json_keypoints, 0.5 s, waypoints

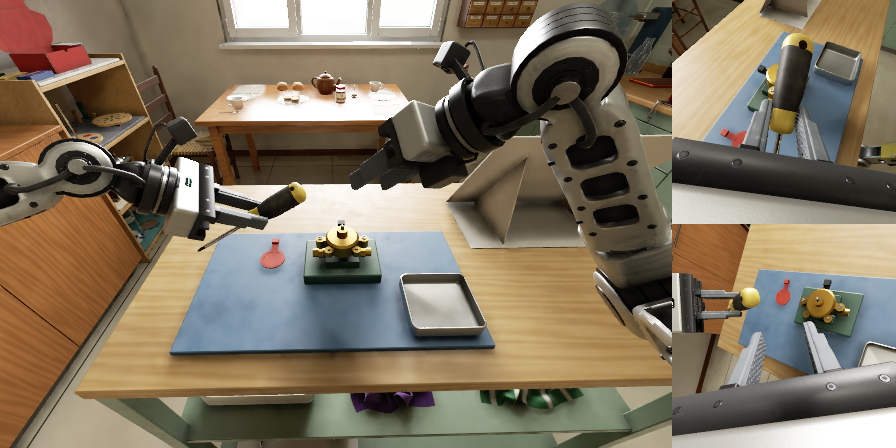R 434 -90 286, 47 51 -72, 41 -85 -33, 44. L 477 83 208, 26 -79 -56, -97 -22 -13, 27. Base. Head -6 40. Camera 124 -8 478, 76 -8 -65, -10 -100 0
{"right": {"points": [378.1, -151.1, 373.1, 421.1, -62.8, 297.0, 447.5, -117.3, 275.7]}, "left": {"points": [446.6, 177.3, 275.7, 454.4, 77.7, 205.2, 500.0, 88.0, 211.5]}, "base": [0.0, 0.0, 0.000], "head": [-0.099, 0.704]}

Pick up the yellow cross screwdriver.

{"right": {"points": [393.4, -132.6, 378.7, 417.7, -21.1, 329.6, 439.6, -63.3, 286.6]}, "left": {"points": [439.6, 158.8, 285.5, 442.8, 46.8, 238.8, 476.2, 47.1, 255.1]}, "head": [-0.100, 0.704]}
